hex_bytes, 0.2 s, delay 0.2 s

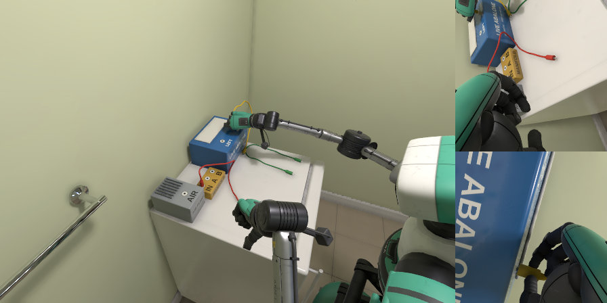R 17 560 905, -26 43 87, -96 -8 -25, 2, tips 16 35 106, 18 58 109, 7 45 63, -10 42 56, -22 41 51. L 40 520 313, -38 92 -7, -12 -13 -98, 14, tips 17 -26 107, 17 -67 108, 6 -43 74, -10 -40 66, -21 -39 60. Base. Camera 1553, -1 63 78, 100 1 0

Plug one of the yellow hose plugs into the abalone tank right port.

83480081F800800800FFF800800800800800800800800800800800800800800800800800800800800800DBE800800800800800800800800800800800800800800800800800800
